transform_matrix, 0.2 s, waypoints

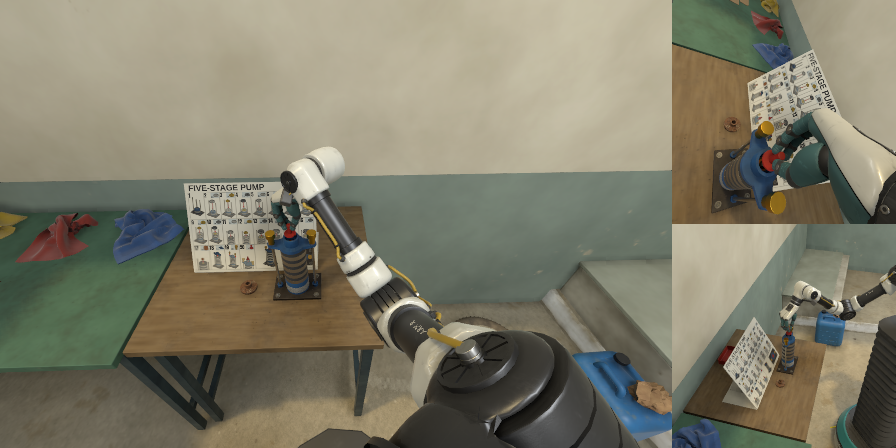R 555 -341 270, 0 1 -100, 96 28 0, 3, tips 15 36 124, 24 55 125, 7 54 125, -10 43 56, -22 42 51. Base. Head -42 41. Camera 56 -62 756, 57 -50 -65, -67 -75 0
matrix: -0.282 0.960 -0.001 0.555 0.959 0.282 0.005 -0.341 0.005 0.001 -1.000 0.270; gripper: 0.003; thumb: 0.015 0.036 0.124; index: 0.024 0.055 0.125; middle: 0.007 0.054 0.125; ring: -0.010 0.043 0.056; little: -0.022 0.042 0.051
base: 0.000 0.000 0.000
head: -0.728 0.709

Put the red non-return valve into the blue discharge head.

matrix: -0.271 0.963 0.001 0.555 0.963 0.271 0.003 -0.342 0.003 0.001 -1.000 0.269; gripper: 0.000; thumb: 0.016 0.045 0.121; index: 0.023 0.049 0.123; middle: 0.006 0.051 0.123
